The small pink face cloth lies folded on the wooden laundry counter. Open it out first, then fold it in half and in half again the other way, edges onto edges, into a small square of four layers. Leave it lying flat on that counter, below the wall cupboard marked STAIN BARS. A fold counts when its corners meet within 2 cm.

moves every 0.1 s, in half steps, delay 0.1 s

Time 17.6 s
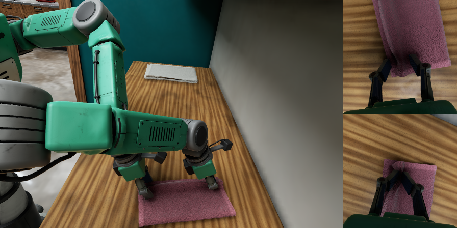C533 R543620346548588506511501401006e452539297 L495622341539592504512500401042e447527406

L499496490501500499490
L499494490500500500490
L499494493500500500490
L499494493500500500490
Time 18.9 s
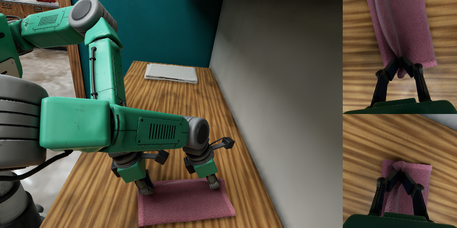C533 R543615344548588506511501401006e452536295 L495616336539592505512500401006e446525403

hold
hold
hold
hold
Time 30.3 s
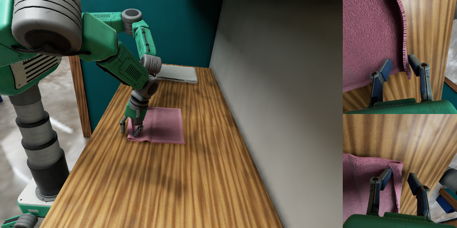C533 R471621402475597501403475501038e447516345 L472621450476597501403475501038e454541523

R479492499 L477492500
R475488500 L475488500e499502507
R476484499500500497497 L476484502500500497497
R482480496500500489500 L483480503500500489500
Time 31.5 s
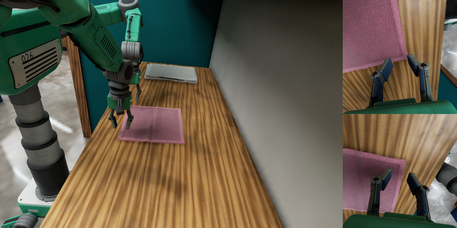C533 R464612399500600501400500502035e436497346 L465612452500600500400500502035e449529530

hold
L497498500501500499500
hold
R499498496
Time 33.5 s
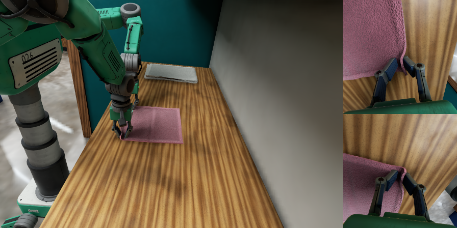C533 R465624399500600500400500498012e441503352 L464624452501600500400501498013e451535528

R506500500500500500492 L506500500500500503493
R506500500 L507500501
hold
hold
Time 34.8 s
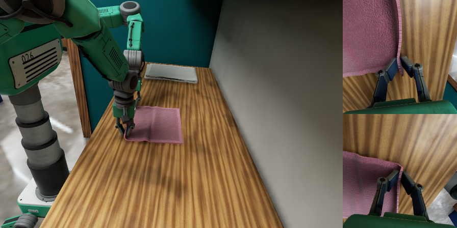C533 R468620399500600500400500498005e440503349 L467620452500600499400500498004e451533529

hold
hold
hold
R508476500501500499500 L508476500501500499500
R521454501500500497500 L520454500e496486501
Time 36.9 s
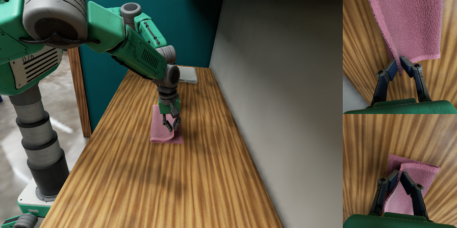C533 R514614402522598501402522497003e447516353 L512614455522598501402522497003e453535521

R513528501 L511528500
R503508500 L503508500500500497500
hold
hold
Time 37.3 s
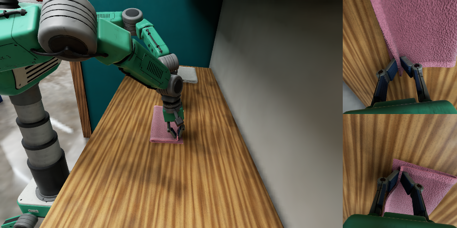C533 R518621402524597501403524497003e449521355 L516621455524597501403524497003e454540519

L496496499
R499498499 L499498499
R507496499 L507496499
R516494498 L516492498
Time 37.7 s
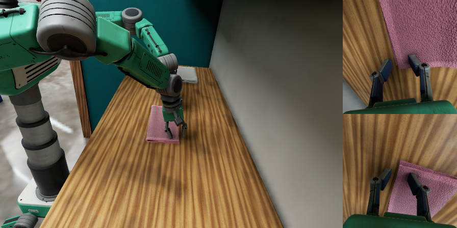C533 R517621402524597501403524497038e449521355 L516621455525597501403525497038e454539519

R521490498 L521488498
R520482500 L520482500
R511460500501498499500 L511460503
R500440500500494500500 L499438507500494500500e497480503
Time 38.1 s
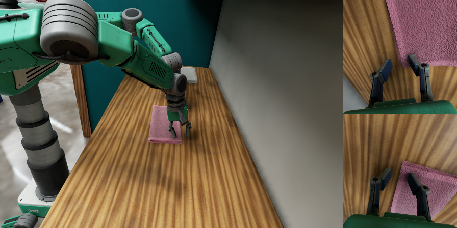C533 R522619402524597501403524497037e450523356 L520619455524597501403524497038e455540517

R487446496499474499500 L486436523497474503500e493478518
R480468494499454501500 L479454538494456506500
R480490492497444503500 L478472548493446507500
R482500490497444503500e504518470 L479482547493444507500
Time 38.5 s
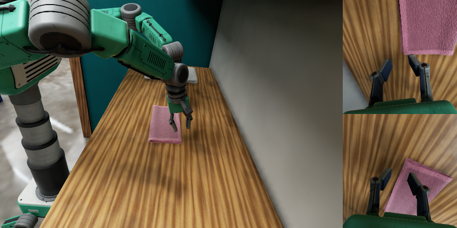C533 R520610402524597504405524480037e448519350 L519608460522597503405523480037e453534521

R480504492497444503500 L478486545493444507500
R479502493497442503500 L476486544493444507500
R479502493497442503500 L478484545493444507500e492500528
R480502492497442503500 L478486545494446509500
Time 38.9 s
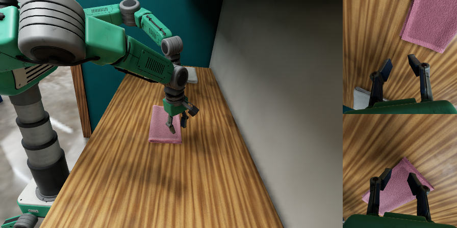C533 R517611400518598511421521442037e448521343 L515605469516599505420516442037e450530528

R482504493497442503500 L478488545492446509500
R480504492497442503500 L479486544493444507500
R480502492497442503500 L476486544493444507500e487500530
R480502492497444503500 L476484544493444507500e486500531
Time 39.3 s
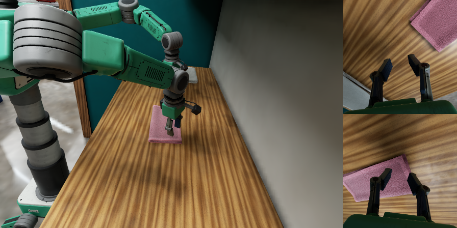C533 R513612399511598515452518414037e449526337 L510603479508600504449508414037e447529536

R480502492497444503500 L478486545493446507500e485500533
R480502492497448503500 L479486544494450509500e486500528
R484500493497460503500 L483488534496460507500
R487502496499472501500 L486490523497472503500
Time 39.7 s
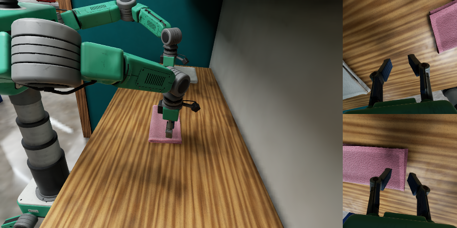C533 R510613397503599516485516402037e449530334 L507601488503600502482502402037e443528544

R491500497499484501500 L492494511499486501500
hold
hold
hold
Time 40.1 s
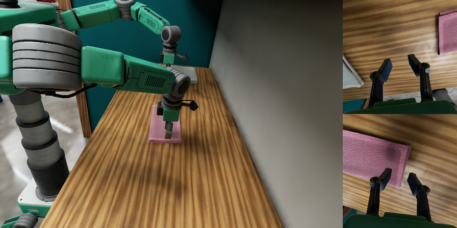C533 R508613397499599515503515401037e449531333 L505600492500600500499500400037e441527547

hold
hold
L496496496
hold
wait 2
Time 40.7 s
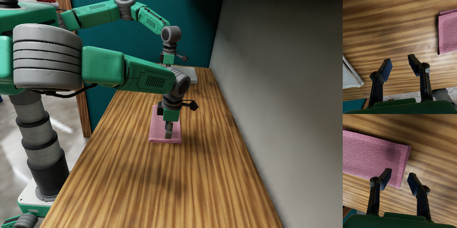C533 R508613397499599515503515401037e449531333 L505600492500600500499500400037e441527546

R494516500
R492534500
R489540500 L499496499
R493534499
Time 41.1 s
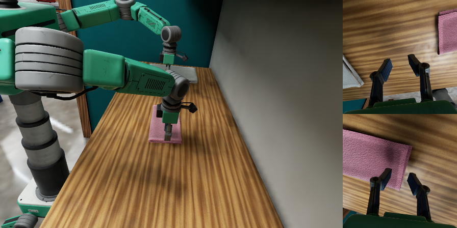C533 R508616397499599515503515401037e450533334 L504600492500600500499500400037e441527546

R496526499
R497522500501500499493
R497512503
R497506506500500500484
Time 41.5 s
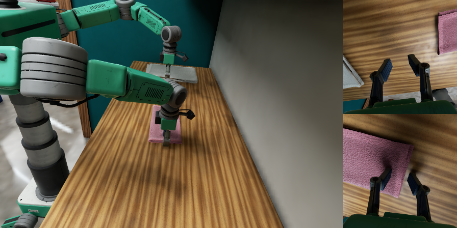C533 R507623397499599515503515401038e450536334 L505600492500600500499500400037e441527546

R496506510
R496506513501500501480
R497504511
R496504507500500500493
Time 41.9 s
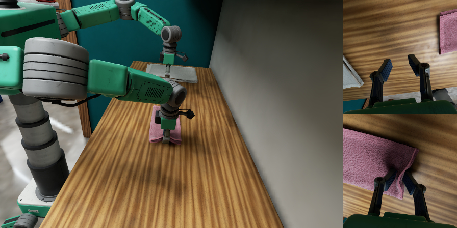C533 R507623398499599515503515401018e451537336 L505600492500600500499500400037e441527546

R496504507500500500492
R496504507500500500495
hold
hold
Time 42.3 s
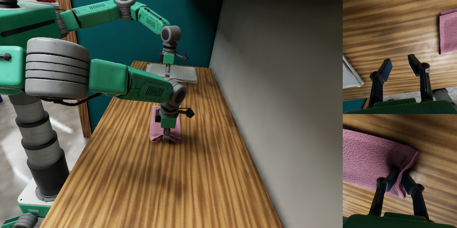C533 R507623400500599515502515401007e451537337 L504600492500600500499500400037e441527546

hold
R496504501
R496488504
R496474507
R497476506
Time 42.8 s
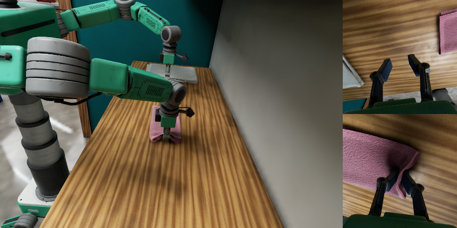C533 R507622401499599515502515401007e451536337 L505600492500600500499500400037e441527546

hold
hold
hold
hold
hold
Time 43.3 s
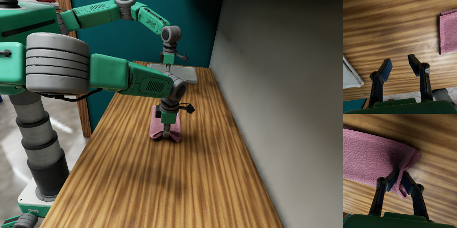C533 R507620402499599515502515401007e451535337 L505600492500600500499500400037e441527546

hold
R497496497
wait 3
R496476507e500490511
R496456518503500500500e499480516
R497446531504500499500
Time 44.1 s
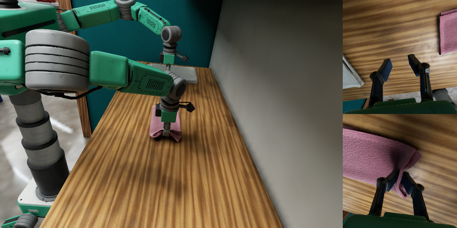C533 R507617403499599515502515401007e451534337 L505600492500600500499500400037e441527546

R496450538506500500500
R498456548506498500500
R498462554507498501500
R498470559508500500500
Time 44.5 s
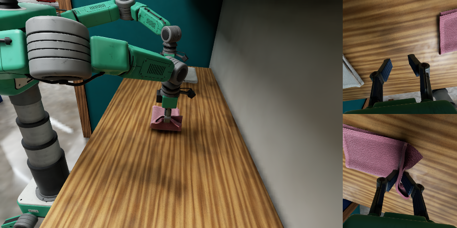C533 R506607412499598519503519402007e450529341 L505600492500600500499500400037e441527546

R496478564508500500500
R496488566508500500500
R496496566508500500500
R496504566511500500500
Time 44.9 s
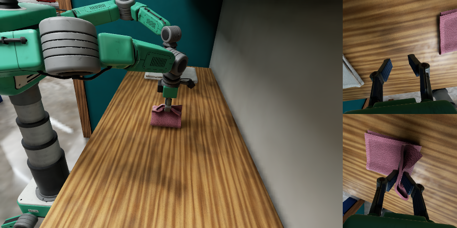C533 R506604424499597523503523403007e452530350 L505600492500600500499500400037e441527546

R496512564510500499500
R495522559510500499500
R496528555508500500500
R498536548508500500500e503534548
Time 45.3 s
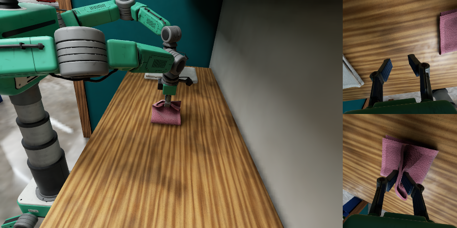C533 R506608440498595530503530405006e453535359 L505600492500600500499500400037e441527546

R496540541e500536542
R496542533504500499500e500542534
R496544524504500499500
R497526511
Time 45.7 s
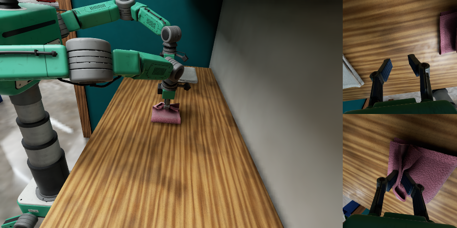C533 R506617449498594533503533406006e453542367 L505600492500600500499500400037e441527546

R496508501
hold
hold
R499498499500500500535
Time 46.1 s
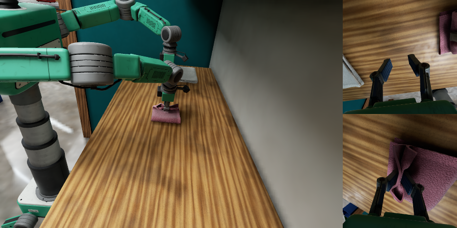C533 R506620450499594534503534406006e454545368 L505600492500600500499500400037e441527546

hold
R496498499
hold
hold
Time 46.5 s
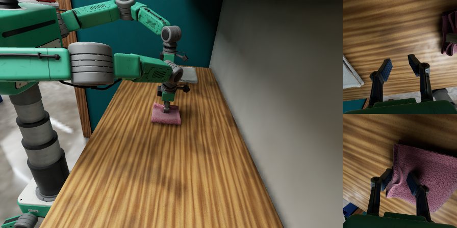C533 R506619450499594534503534406041e454545368 L505600492500600500499500400037e441527546

hold
hold
R497498503
R497494514
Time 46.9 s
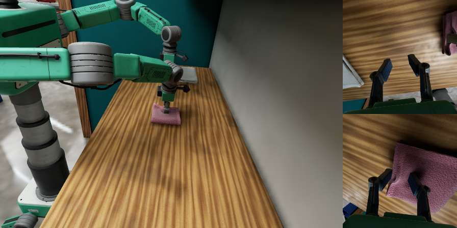C533 R506620450499594534503534406040e454545368 L505600492500600500499500400037e441527546

R496490521
R496484521
R496466513
R497444497 L497496497500500500478
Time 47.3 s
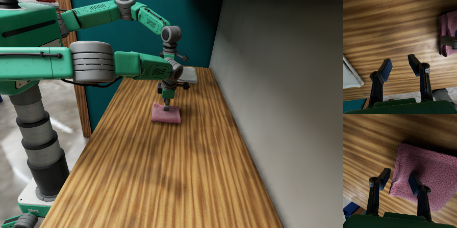C533 R506618454499594533503534406042e453545372 L505600492500600500499500400037e441527546

R494434466497500500500 L491500483
R488438435492500500500 L487504462
R482450412486502500500e495444445 L481510436
R479466398483502500500 L475516420
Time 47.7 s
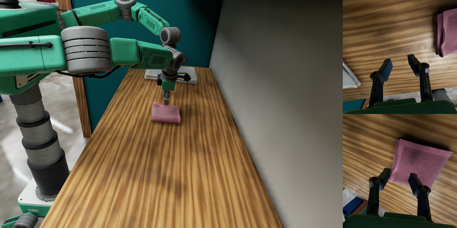C533 R505607448499595531503531405042e453536366 L504601489500600500499500400036e442527544

R479474395482502502500 L471520410e528510449
R479476395482502502500 L471520407e528514446
R479476395480504500500 L472518408e525514446
R479478395480502500500 L473518414e524510442
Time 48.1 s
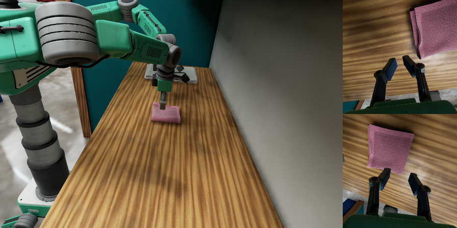C533 R501600425500598517501517402042e450525352 L498606468500600500499500400015e447527534

R478478400480502500500 L477514429e518508450
R480478404482502502500 L483510449e514512463
R484480422484502502500 L488504472
R488486444489502500500
